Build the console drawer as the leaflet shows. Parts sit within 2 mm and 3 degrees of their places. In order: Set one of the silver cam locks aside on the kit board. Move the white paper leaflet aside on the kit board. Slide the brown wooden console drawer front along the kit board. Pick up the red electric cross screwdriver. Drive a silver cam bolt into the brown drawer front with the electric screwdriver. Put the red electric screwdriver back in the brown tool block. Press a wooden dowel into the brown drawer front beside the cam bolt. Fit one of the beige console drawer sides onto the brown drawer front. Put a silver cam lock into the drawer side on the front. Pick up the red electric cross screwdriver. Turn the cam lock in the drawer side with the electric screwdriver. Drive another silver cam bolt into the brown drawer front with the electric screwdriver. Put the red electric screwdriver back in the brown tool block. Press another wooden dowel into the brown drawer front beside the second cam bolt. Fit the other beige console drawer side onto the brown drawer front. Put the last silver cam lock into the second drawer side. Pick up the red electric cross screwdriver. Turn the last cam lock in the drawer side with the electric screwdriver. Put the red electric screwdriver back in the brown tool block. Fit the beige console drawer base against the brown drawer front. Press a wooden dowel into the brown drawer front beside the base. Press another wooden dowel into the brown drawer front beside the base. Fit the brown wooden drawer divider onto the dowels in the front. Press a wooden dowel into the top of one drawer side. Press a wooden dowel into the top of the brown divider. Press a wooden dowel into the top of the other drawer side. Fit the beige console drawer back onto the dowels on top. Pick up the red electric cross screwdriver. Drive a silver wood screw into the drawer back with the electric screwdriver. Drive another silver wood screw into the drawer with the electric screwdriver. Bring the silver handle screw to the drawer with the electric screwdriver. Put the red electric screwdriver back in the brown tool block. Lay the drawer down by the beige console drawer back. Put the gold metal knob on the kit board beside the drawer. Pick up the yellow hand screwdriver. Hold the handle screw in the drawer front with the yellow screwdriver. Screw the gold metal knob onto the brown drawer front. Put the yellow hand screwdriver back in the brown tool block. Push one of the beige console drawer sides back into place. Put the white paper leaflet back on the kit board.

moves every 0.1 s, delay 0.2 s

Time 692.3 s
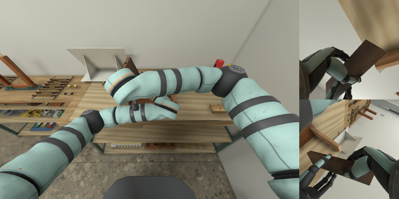C546 R479566348541539582409512540028t513521604i518560605m504561605e554548313 L484577353410509542464536414055t513494605i517427606m503427605e444587304 E500542

hold
R500498498
hold
Rt500507500i500495500m500495500
hold
Ri500495500m500495500
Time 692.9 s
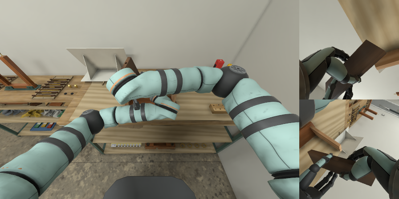C546 R479567348541539582409512540033t512517605i518561605m504562605e554548313 L484577353410510542464536414055t513494605i518427606m503427605e444587304 E500542

Rt500505500i500495500m500495500
Rt500505500i500495500m500495500
Rt500505500i500495500m500495500
Rt500505500i500495500m500495500
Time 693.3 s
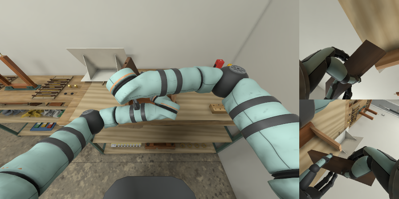C546 R479567348541539582409512540018t513524605i518555605m504555605e554548313 L484577353410510542464536414055t513494605i518427606m503427605e444587304 E500542

Rt500502500i500498500m500495500
Rt500503499m500499499
Rt501516494i500490496m500496497
Rt503529486i499482492m500492495
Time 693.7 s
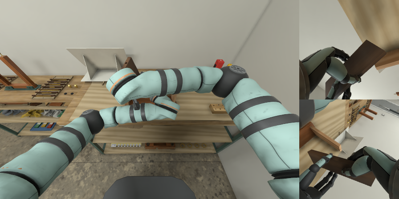C546 R479567348541539582409512540012t513526605i518551606m504551606e554548313 L484577353410510542464536414055t513494605i518427606m503427605e444587304 E500542

Rt505536480i499477488m500488494
hold
Rt505533481i499477488
Rm501488494
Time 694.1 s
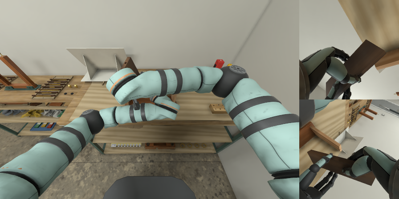C546 R479567348541539582409512540009t513530604i517550605m503551605e554548313 L484577353410510542464536414055t512494605i518427606m503427605e444587304 E500542

hold
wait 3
R499499498
hold
hold
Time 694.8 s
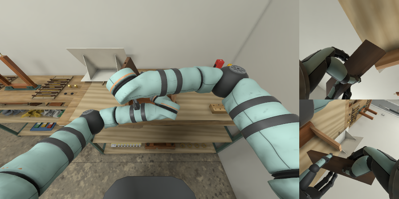C546 R479567348541539582409512540009t513530604i519550605m503551605e554548313 L484577353410510542464536414055t512494605i518427606m503427605e444587304 E500542

R500498498 Lt501458489m501516496
hold
Lt500467494i500520498m501512498
Lt500489500i500507500m500504500
Lt501500500i500499500m499499500
Lt500501500i500498500m499498500
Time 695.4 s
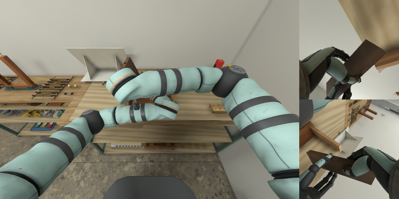C546 R479567348541539582409512540009t513530604i519550605m504551605e554548313 L484577353410510542464536414055t512495605i518428606m503427605e444587304 E500542

Lt500501500i500497500m500498500
Lt500501500i500498500m500497500
Lt500504499i500495500m500495500
Lt500506499i500494500m500495500
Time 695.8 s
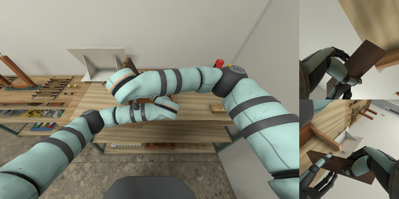C546 R479567348541539582409512540009t513530604i519550605m504551605e554548313 L484577353410510542464536414060t513498604i518425606m503425605e444587304 E500542

Lt500504500i500496500m500498500
Lt500500501i500500499m501501500
Lt500497501i500503500
Li500502500
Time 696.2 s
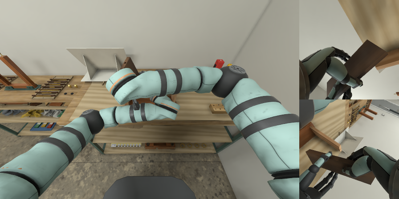C546 R479567348541539582409512540009t513530604i519550605m504551605e554548313 L484577353410509542464536414071t513503604i518420606m503421606e444587304 E500542

hold
L502498498
L513497493t500499500
L524498487t500498500i500502500m500502500e525510491
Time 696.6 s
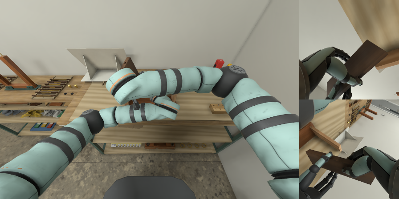C546 R479567348541539582409512540009t513530604i519550605m504551605e554548313 L485577353410509542464536414066t513500605i518422606m504422606e444587304 E500542

L530508484500501500500t500493500i500507500m500508500e529518485
R502497499 L530521483500502499500t500489500i500511500m500512500e526520481
R509494504t504533482i497476488 L521535486499503498500t500489500i500510500m500507500e515520482
R516491509 L511545490499504497500t500497500i500504500m500505500
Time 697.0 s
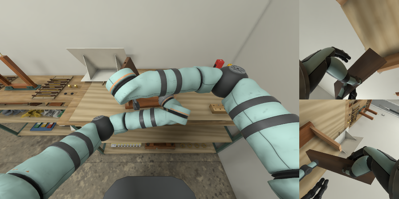C546 R479566348541539582409512540009t513530604i519550605m504551605e554548313 L496581347410510543463536414053t513494605i518428606m504429606e456594298 E500542

R517491510 L504549492499505496500t500497500i500503500
R516493509499499500500 L499546493499507494500t500497499i500503499m500503499
R519503507497496502500 L489536493498510491500t501484497i500512498m500506498
R523514506495492504500 L480525492498513489500t500499500i499500500m500501500e459507502
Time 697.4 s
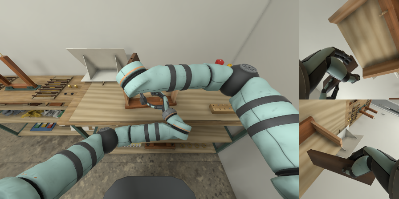C546 R486564353541540582409512539009t513530604i518550605m503551605e562546313 L499602344415516550459537417042t513488605i518434605m504434605e454603291 E500542

R527519507493490505500 L475515492498514488500i500497501
R531522508492489505500 L474509493497514488500i500494501
R532523508491488505500 L475506496497514489500t500503500
R532523508491487505500 L477505499498514489500t500497500i500504500m500503500
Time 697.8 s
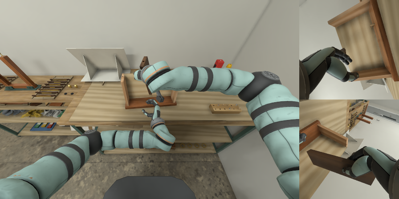C546 R498572356526550583404509525009t513530604i518550605m503551605e581553309 L490612342431532565449542425038t513486605i518435606m504435605e435604292 E500542

R531523509492487506500 L481505505498514488500t500494499m500502499e458476509
R531523509492488506500 L486506512497513488500t501482497i500511498m500506499e465470511
R529523511492489505500 L494506521497513489500t500499500i500502500m500501500e475468513
R526522514493490505500 L501506528498514489500t501487497i500510498m500506499e483467514
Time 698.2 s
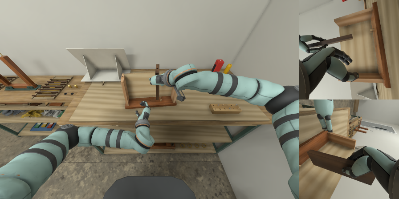C546 R509582360508560579400503507009t513530604i518550605m503551605e596556302 L483615344451543576442549435032t513483604i518438606m504437605e420598294 E500542

R518518518495493504500 L505506534498514488500t499506502i500497501m500500501e490468514
R508514521497496502500 L508506537497514488500t500505501
R501512522 L508506538497515488500
R498510523500499500500 L507505536497514489500
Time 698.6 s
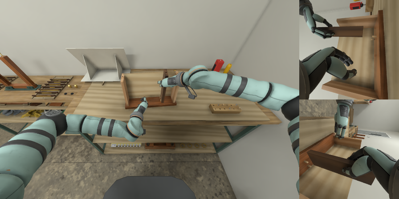C546 R519592367494568573400497495009t513530604i518550605m503551605e604557296 L485618357475552582439557445021t513476604i518444605m504441605e411584300 E500542

R497508520 L506504529498511491500e505487507
R497506515 L505502520499508494500
R499502508 L503500510499505497500
hold
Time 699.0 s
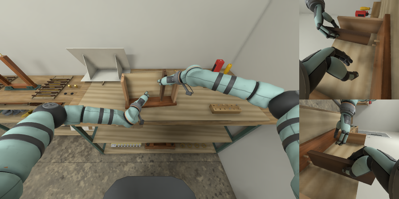C547 R518597377492568572400496493009t513530604i518550605m503551605e599559299 L489622371498557582438564454029t513482604i518440606m504440606e412577303 E500542

hold
hold
R499498498 L500499499
hold
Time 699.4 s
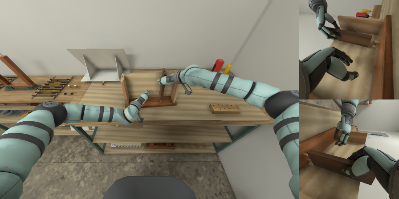C546 R518598378493568573400497493009t513530604i518550605m503551605e598560300 L490622373501557582438565456029t513482604i518440606m504440606e413576304 E500542

R499499499
R499500500500499499500
R499501500 L500498498
R499501501499499500500
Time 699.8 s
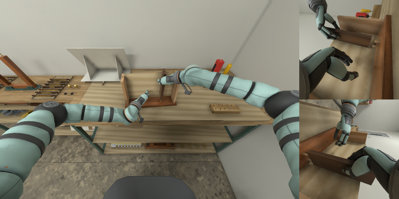C546 R518598379493568573400497493009t513530604i518550605m503551605e597560300 L490622373501557582438565456029t513482604i518440606m504440606e413576304 E500542

R499501501499499500500
R499501501499499499500
R499502501500499499500
R499501501500499499500
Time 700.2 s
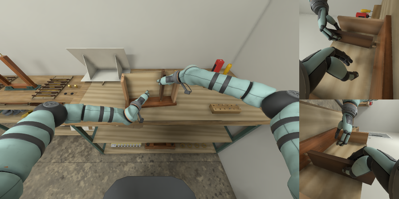C546 R518599380492569572400497491009t513530604i518550605m503551605e596560301 L490622373501557582438565456029t513482604i518440606m504440606e413576304 E500542

R499500500
R499499499500499500500
hold
hold
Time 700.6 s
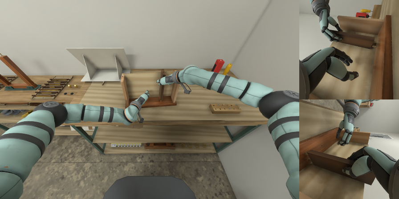C547 R517601381492570571401498490009t513530604i518550605m503551605e595561302 L490622373501557582438565456029t513482604i518440606m504440606e413576304 E500542

R500499498500499500500
R501499497
R501498498500499500500
R500498498
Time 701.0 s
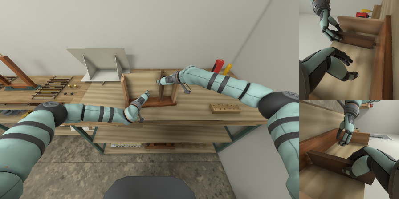C546 R518601380491570571401498488009t513530604i518550605m503551605e595562302 L490622373501557582438565456029t513482604i518440606m504440606e413576304 E500542

R499499498
R499500498
hold
R500500499
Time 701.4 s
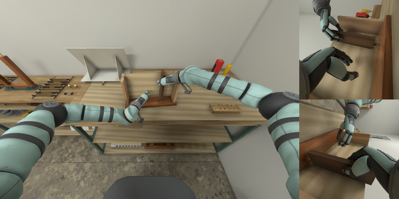C546 R518601380490570571401498488009t513530604i518550605m503551605e595562301 L490622373501557582438565456029t513482604i518440606m504440606e413576304 E500542

R500500499
R499500498
hold
R500499498
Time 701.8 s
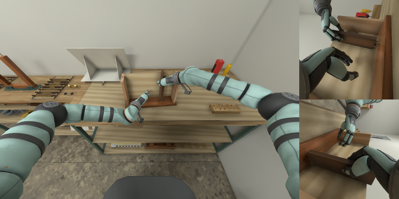C546 R518602380490570571401498488009t513530604i518550605m503551605e595563301 L490622373501557582438565456029t513482604i518440606m504440606e413576304 E500542

hold
Rt503532483i499475487m501487494
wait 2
R499500499
R499501499i500476487m499488494
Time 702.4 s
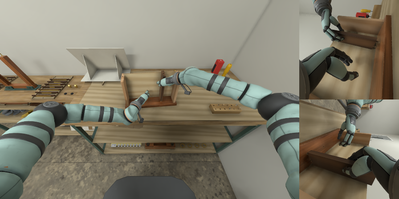C546 R518602380490570571401498488009t513529604i517550605m505551605e595563301 L490622373501557582438565456029t513482604i518440606m504440606e413576304 E500542

R500501498
R500502498
R500503499
R500503499
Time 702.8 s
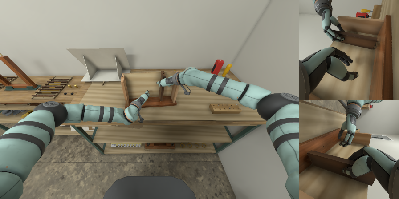C546 R518603380490570571401498488009t512529604i517550605m503551605e595563302 L490622373501557582438565456029t513482604i518440606m504440606e413576304 E500542

R500503498
R500504499
R500503499
hold
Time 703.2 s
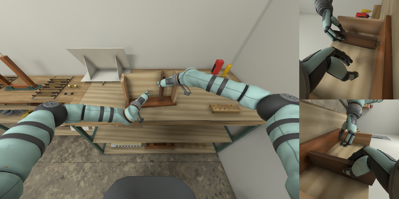C546 R518604381490570571401498488009t511529604i517550605m503551605e595564302 L490622373501557582438565456029t513482604i518440606m504440606e413576304 E500542

hold
R500498499500500500500
hold
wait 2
R500498498
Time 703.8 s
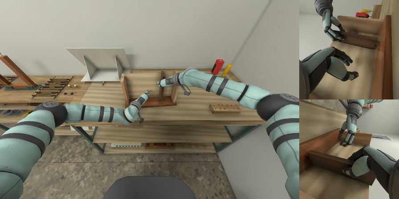C546 R518604380490570571401498488009t512529604i517550605m503551605e595564301 L490622373501557582438565456029t513482604i518440606m504440606e413576304 E500542

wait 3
Rt505531483i500477488
Rt502516494i500488495m501494497
Rt499500500i501500500m500500501
Rt500499500i500501500m500501500
Rt500499500i500501500m500502500
Rt500499499i499502499m500502499
Rt500497500i500503500m500503500
Rt501490500i500509500m500508500
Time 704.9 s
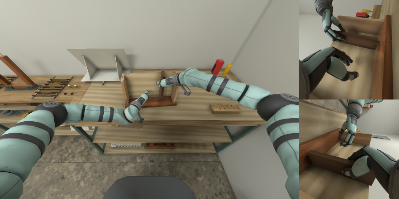C546 R518604380490570571401498488014t512527604i517553605m503553605e595564301 L490622373501557582438565456029t513482604i518440606m504440606e413576304 E500542

hold
Rt501494500i501505500m500505500
hold
hold
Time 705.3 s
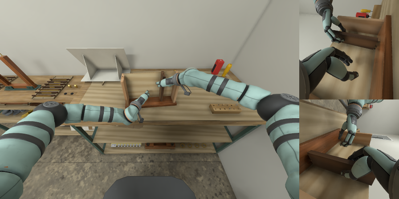C546 R518604380490570571401498488029t512519604i517561605m503560605e595564301 L490622373501557582438565456029t513482604i518440606m504440606e413576304 E500542

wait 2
R501500487
R502501475
R503499468499499500500
R504497467
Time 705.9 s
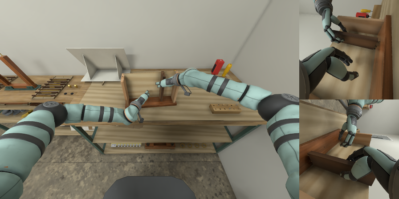C547 R518604378490570571401498488031t513518604i518561605m503561605e597563300 L490622373501557582438565456029t513482604i518440606m504440606e413576304 E500542

R502497478
hold
R499500499500500499500
hold
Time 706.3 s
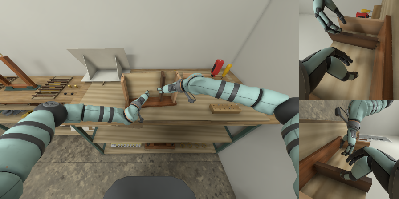C546 R520604367490570571401498487031t513518604i518561605m503561605e603562296 L490622373501557582438565456029t513482604i518440606m504440606e413576304 E500542

R499498499500500500500
hold
Rt513506500i500509501m500504501
Rt533521494i502527498m500519503
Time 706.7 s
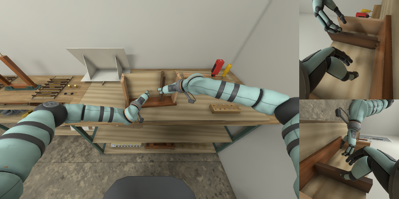C547 R520604367490570570401499487031t513518604i518561605m503561605e604562296 L490622373501557582438565456029t513482604i518440606m504440606e413576304 E500542

Rt543538482i503546487m500547496
Rt532551468i504545480m500559483
Rt503553462i503531481m501546479
Rt493535473i502516487
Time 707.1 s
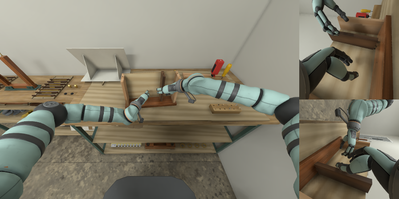C546 R520604367490570570401498487037t543534600i519586604m503581608e603562296 L490622373501557582438565456029t513482604i518440606m504440606e413576304 E500542

Rt489517487i500504496m501505495
Rt494503498i497491508m500495505
Rt495490507i492467521m499464518
Rt491477511i493439521m500426505
